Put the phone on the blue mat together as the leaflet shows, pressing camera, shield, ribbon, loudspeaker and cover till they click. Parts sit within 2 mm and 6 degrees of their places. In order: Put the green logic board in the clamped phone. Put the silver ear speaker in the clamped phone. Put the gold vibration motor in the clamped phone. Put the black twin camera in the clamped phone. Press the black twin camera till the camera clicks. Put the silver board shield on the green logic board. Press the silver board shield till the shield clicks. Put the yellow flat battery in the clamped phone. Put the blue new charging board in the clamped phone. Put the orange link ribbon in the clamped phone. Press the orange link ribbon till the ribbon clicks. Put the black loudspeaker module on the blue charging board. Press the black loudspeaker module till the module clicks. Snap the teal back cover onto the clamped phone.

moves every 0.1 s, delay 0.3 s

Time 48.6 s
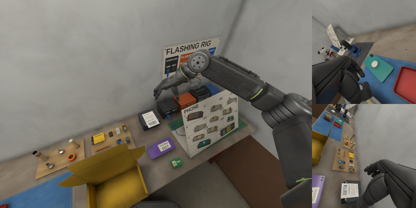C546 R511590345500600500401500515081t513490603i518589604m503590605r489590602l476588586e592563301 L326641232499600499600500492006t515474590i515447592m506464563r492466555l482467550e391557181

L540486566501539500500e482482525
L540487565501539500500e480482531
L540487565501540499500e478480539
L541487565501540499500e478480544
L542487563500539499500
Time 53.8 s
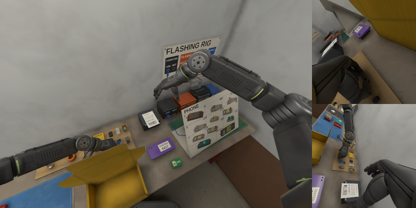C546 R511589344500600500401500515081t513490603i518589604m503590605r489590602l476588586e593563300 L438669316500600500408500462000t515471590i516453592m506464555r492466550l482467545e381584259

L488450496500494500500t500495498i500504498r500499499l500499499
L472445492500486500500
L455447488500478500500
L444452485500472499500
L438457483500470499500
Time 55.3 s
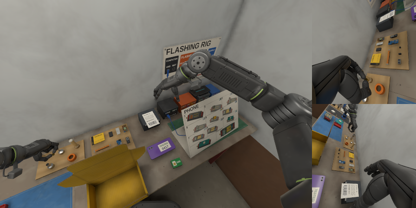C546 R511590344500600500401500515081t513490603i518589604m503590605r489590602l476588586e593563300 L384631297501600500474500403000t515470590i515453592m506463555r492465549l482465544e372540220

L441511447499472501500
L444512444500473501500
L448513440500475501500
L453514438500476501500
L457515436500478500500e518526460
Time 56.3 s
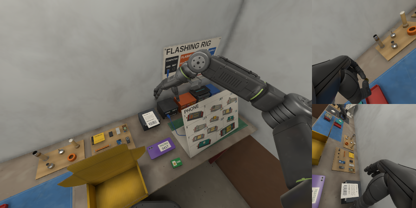C546 R511589344500600500401500515081t513490603i518589604m503590605r489590602l476588586e593563301 L338642249501600500552500414000t515470590i515453592m506463555r492465549l482465544e385548188

L460516435500479501500
L461521437499480501500
L463528440499481501500
L472535454499486501500
L484540472499491501500
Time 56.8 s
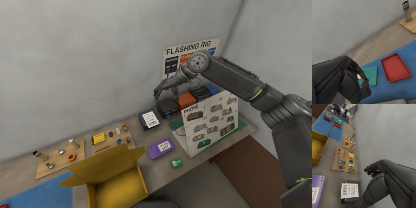C546 R511590345500600500401500515081t513490603i518589604m503590605r489590602l476588586e592564301 L323649224501600501573500432000t515470590i515453592m506463555r492465549l482465544e391560181

L493534489
L498521497
hold
Lt501497499
Lt501498499i501503499l501501501
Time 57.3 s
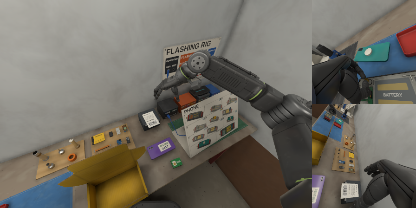C546 R511590345500600500401500515081t513490603i518589604m503590605r489590602l476588586e593564301 L314665210501600501583500444000t515470590i515453592m506463555r492465549l482465544e394581186

Lm500500501r500500501
Lt500498499m500500502l500501502
L500499500r500500502
L499499500
L499500500
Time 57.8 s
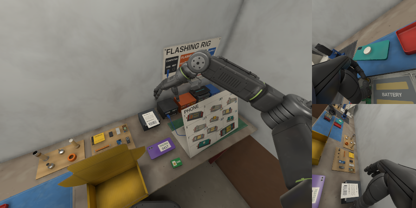C546 R511590345500600500401500515081t513490603i518589604m503590605r489590602l476588586e592564301 L314665210500600500583500444000t515470591i516453592m506463555r492465549l482466545e393581187

L499501499
L500502499
L501502499
L501502499
L501502499
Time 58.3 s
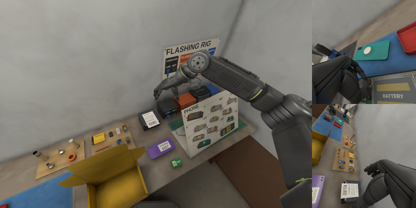C546 R511590345500600500401500515081t513490603i518589604m503590605r489590602l476588586e592564301 L313665210500600500583500444000t515470591i516453592m506463557r492465551l482466546e393582187

L501502499
L501502499
hold
hold
hold
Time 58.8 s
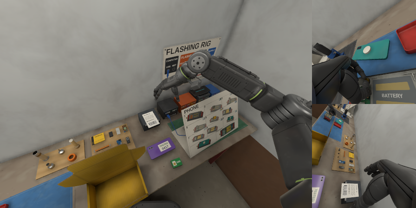C546 R511590345500600500401500515081t513490603i518589604m503590605r489590602l476588586e592564301 L313667210500600500583500444000t515471591i516453592m506463557r492465551l482466546e393583188

Li500502499
Lt500499500i500501500
Lt500501500i500499500
Lt500502500i500498500
Lt500503500i500497500
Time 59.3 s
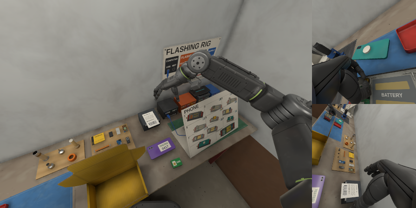C546 R511590345500600500401500515081t513490603i518589604m503590605r489590602l476588586e592564301 L313667210500600500583500444000t515471591i516453592m506463557r492465551l482466546e393584188

Li499496500m500500502r500500502l500500501
Lt500501500m500501504
Lm500501504l500500501
Lm500500503r500500502l500500501
Lm500500502l500500501
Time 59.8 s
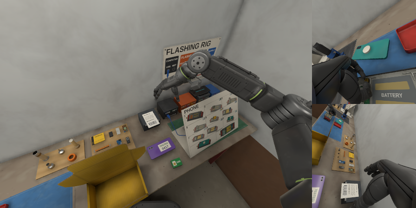C546 R511590345500600500401500515081t513490603i518589604m503590605r489590602l476588586e592564301 L313667210500600500583500444005t515473591i515449592m506463558r492465552l482466547e393584188

Lr500501502l501501503
L501497499r500501502
L501496499
L501494499
L501494499
L501495500
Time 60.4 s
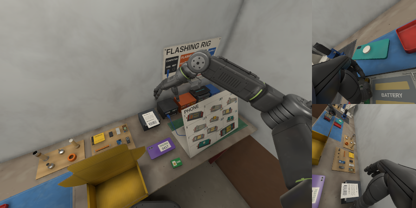C546 R511590345500600500401500515081t513490603i518589604m503590605r489590602l476588586e592564301 L313667210500600500583500444005t515473591i515448592m506464562r492466555l482467550e393583188

hold
hold
hold
L500493499t500502500i500497500
L501485500t499508500i499492500
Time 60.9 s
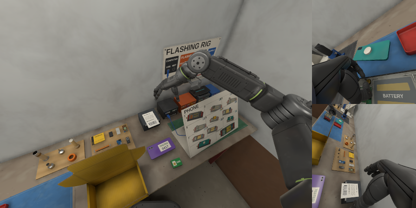C546 R511590345500600500401500515081t513490603i518589604m503590605r489590602l476588586e592564301 L313665210500600500583500444005t515473591i515448592m506464562r492466556l482467550e393582187

L504471504500502500500e498470486
L509460512501504500500e497458483
L520460528501510500500
L531465545501514499500
L539474557500518499500
L542479563500520499500
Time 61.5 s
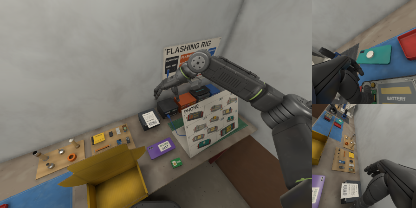C546 R511589345500600500401500515081t513490603i518589604m503590605r489590602l476588586e593564301 L314657211500600500582500443016t514481591i514441592m506464562r492466556l482467550e393573183

L543482565501521499500
L543483565501521499500
L543483565501521499500
L543483565501521500500e478466534
L544483565501521500500e478465540
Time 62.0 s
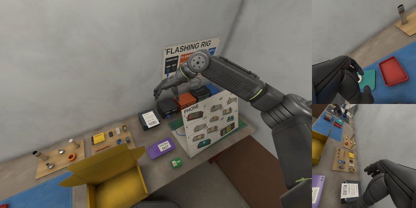C546 R511590345500600500401500515081t513490603i518589604m503590605r489590602l476588586e592564301 L330645236500600499564500423017t514481591i514440592m506464562r492466556l482467550e388552184

L545483564501521499500
L548484563501522499500
L551485560501523499500
L555486556500525499500
L558487553500526499500
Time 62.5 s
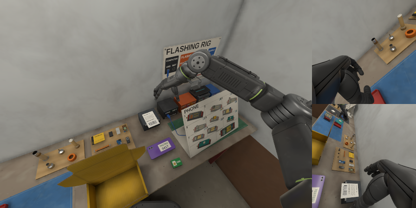C546 R511589345500600500401500515081t513490603i518589604m503590605r489590602l476588586e592564300 L347638263500600500538500408017t514481591i514440592m506464562r492466556l482467550e379537201

L561487551500528499500
L563488549501529499500e493494538
L564488547501530500500e493502535
L565491545501530499500e492512531
L564496540501532500500e491527524
